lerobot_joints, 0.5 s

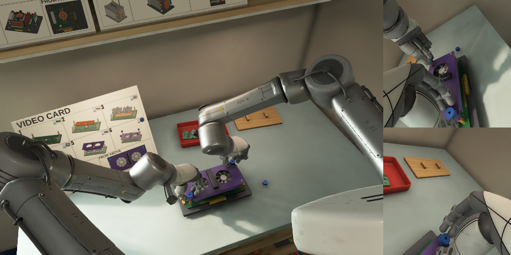R joints 98 27 -107 83 -98 88 -36, 604 -83 904, 0 0 -100, 36 -93 0, 23, tips 15 31 134, 25 71 135, 7 71 135, -11 43 70. L joints 100 56 -133 116 -9 -2 99, 526 97 906, -1 0 -100, -35 94 0, 23, tips 15 -31 134, 25 -70 135, 7 -70 135, -11 -44 69. Torso joints 730. Base. Camera 33 223 1734, 67 -19 -72, -31 -95 -3
{"right_j1.pos": 97.9, "right_j2.pos": 27.5, "right_j3.pos": -107.2, "right_j4.pos": 83.4, "right_j5.pos": -97.7, "right_j6.pos": 88.3, "right_j7.pos": -35.8, "right_grip.pos": 23, "right_thumb_x.pos": 15.4, "right_thumb_y.pos": 31.0, "right_thumb_z.pos": 133.8, "right_index_x.pos": 25.4, "right_index_y.pos": 70.7, "right_index_z.pos": 135.4, "right_middle_x.pos": 6.6, "right_middle_y.pos": 70.6, "right_middle_z.pos": 135.2, "right_ring_x.pos": -10.7, "right_ring_y.pos": 43.3, "right_ring_z.pos": 70.2, "left_j1.pos": 100.1, "left_j2.pos": 55.6, "left_j3.pos": -133.4, "left_j4.pos": 115.7, "left_j5.pos": -9.5, "left_j6.pos": -1.9, "left_j7.pos": 99.1, "left_grip.pos": 22, "left_thumb_x.pos": 15.4, "left_thumb_y.pos": -31.2, "left_thumb_z.pos": 133.9, "left_index_x.pos": 25.1, "left_index_y.pos": -69.7, "left_index_z.pos": 135.0, "left_middle_x.pos": 6.7, "left_middle_y.pos": -70.4, "left_middle_z.pos": 135.0, "left_ring_x.pos": -10.8, "left_ring_y.pos": -43.7, "left_ring_z.pos": 68.6, "t1.pos": 730.2, "forward.pos": 0.0, "left.pos": 0.0, "turn_left.pos": 0.0}

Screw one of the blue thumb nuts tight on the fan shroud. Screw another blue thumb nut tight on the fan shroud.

{"right_j1.pos": 102.2, "right_j2.pos": 41.2, "right_j3.pos": -113.0, "right_j4.pos": 105.5, "right_j5.pos": -125.6, "right_j6.pos": 54.2, "right_j7.pos": -74.3, "right_grip.pos": 22, "right_thumb_x.pos": 15.2, "right_thumb_y.pos": 31.0, "right_thumb_z.pos": 133.8, "right_index_x.pos": 25.4, "right_index_y.pos": 70.6, "right_index_z.pos": 135.4, "right_middle_x.pos": 6.6, "right_middle_y.pos": 70.4, "right_middle_z.pos": 135.2, "right_ring_x.pos": -10.6, "right_ring_y.pos": 43.3, "right_ring_z.pos": 70.9, "left_j1.pos": 95.0, "left_j2.pos": 47.8, "left_j3.pos": -122.5, "left_j4.pos": 135.3, "left_j5.pos": 26.6, "left_j6.pos": -69.2, "left_j7.pos": 129.9, "left_grip.pos": 23, "left_thumb_x.pos": 15.7, "left_thumb_y.pos": -31.3, "left_thumb_z.pos": 134.0, "left_index_x.pos": 26.0, "left_index_y.pos": -70.5, "left_index_z.pos": 134.9, "left_middle_x.pos": 6.7, "left_middle_y.pos": -70.5, "left_middle_z.pos": 135.2, "left_ring_x.pos": -10.8, "left_ring_y.pos": -43.6, "left_ring_z.pos": 70.9, "t1.pos": 730.0, "forward.pos": 0.0, "left.pos": 0.1, "turn_left.pos": 0.0}
